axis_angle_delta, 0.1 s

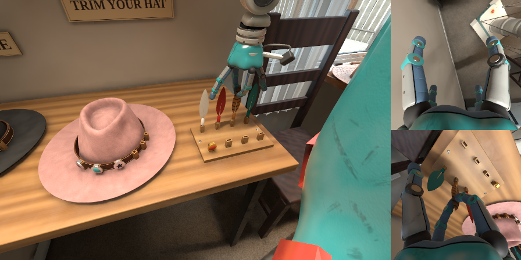R 313 -459 133, 4 -2 -100, 55 84 0, 126, tips 0 -80 120, 6 0 123, 0 75 122, -7 0 123. L 362 415 415, 0 0 -100, 0 -100 0, 126, tips 0 73 123, 73 0 123, 0 -73 123, -73 0 123. Base. Head -50 40. Camera 131 -65 352, 49 -58 -65, -76 -65 0

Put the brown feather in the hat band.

right position: 0.0 0.0 0.0; thumb: 0.0 0.1 0.0; index: -0.5 0.0 -0.3; middle: 0.0 -0.1 0.0; ring: 0.6 0.0 -0.4
base: 0.0 0.0 0.0
head: 0.1 0.0
